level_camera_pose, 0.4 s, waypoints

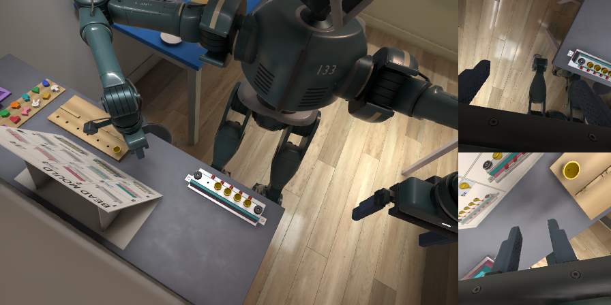R -176 673 373, 0 100 0, -51 0 86, 35. L 337 414 109, 0 100 0, -94 0 35, 110. Base. Camera 773, 11 86 49, 99 -13 0
R456668343500600500449500586035 L584604277500600500406500535110 B500500500

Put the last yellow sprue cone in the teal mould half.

R437671350500600500435500576035
